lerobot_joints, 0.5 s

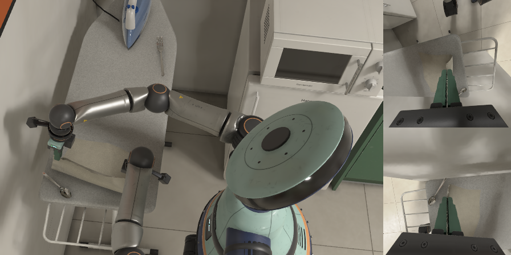R joints 95 20 -80 54 -101 93 44, 621 -180 1009, 20 -3 -98, -18 -98 -1, 2. L joints 108 1 -93 93 -83 73 -96, 384 -123 1010, 17 -24 -96, 18 96 -21, 2. Torso joints 322. Camera 236 572 2326, -1 -57 -82, -99 -8 7
{"right_j1.pos": 94.5, "right_j2.pos": 19.8, "right_j3.pos": -79.7, "right_j4.pos": 54.0, "right_j5.pos": -101.4, "right_j6.pos": 93.2, "right_j7.pos": 43.7, "right_grip.pos": 2, "left_j1.pos": 107.8, "left_j2.pos": 0.9, "left_j3.pos": -92.6, "left_j4.pos": 93.0, "left_j5.pos": -83.1, "left_j6.pos": 73.3, "left_j7.pos": -96.1, "left_grip.pos": 2, "t1.pos": 321.8}

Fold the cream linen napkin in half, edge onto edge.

{"right_j1.pos": 92.6, "right_j2.pos": 23.2, "right_j3.pos": -79.8, "right_j4.pos": 54.5, "right_j5.pos": -101.4, "right_j6.pos": 91.6, "right_j7.pos": 40.8, "right_grip.pos": 0, "left_j1.pos": 104.5, "left_j2.pos": -0.5, "left_j3.pos": -93.7, "left_j4.pos": 93.3, "left_j5.pos": -88.4, "left_j6.pos": 66.5, "left_j7.pos": -92.0, "left_grip.pos": 1, "t1.pos": 321.7}
